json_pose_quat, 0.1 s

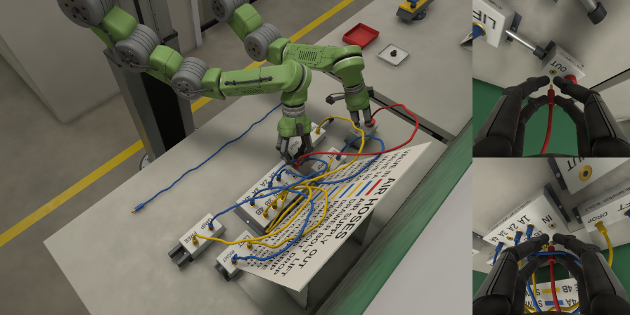R 657 19 128, 37 -22 -90, 52 86 0, 4, tips 18 -10 146, 18 10 146, -18 12 147, -18 -12 147. L 711 302 123, 35 26 -90, -60 80 0, 4, tips 18 10 147, 18 -10 147, -18 -12 147, -18 12 147. Base. Camera 931 -476 939, -41 38 -83, 69 72 -1
{"right": {"position": [0.657, 0.019, 0.128], "rotation": [0.214, 0.262, 0.939, -0.059], "gripper": 0.004, "thumb": [0.018, -0.010, 0.146], "index": [0.018, 0.010, 0.146], "middle": [-0.018, 0.012, 0.147], "ring": [-0.018, -0.012, 0.147]}, "left": {"position": [0.711, 0.302, 0.123], "rotation": [0.213, -0.306, 0.925, 0.073], "gripper": 0.004, "thumb": [0.018, 0.010, 0.147], "index": [0.018, -0.010, 0.147], "middle": [-0.018, -0.012, 0.147], "ring": [-0.018, 0.012, 0.147]}, "base": [0.000, 0.000, 0.000]}

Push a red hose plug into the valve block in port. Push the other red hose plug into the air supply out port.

{"right": {"position": [0.668, 0.010, 0.160], "rotation": [0.207, 0.250, 0.944, -0.053], "middle": [-0.018, -0.018, 0.130], "ring": [-0.018, 0.019, 0.130]}, "left": {"middle": [-0.018, 0.022, 0.127], "ring": [-0.018, -0.018, 0.130]}}
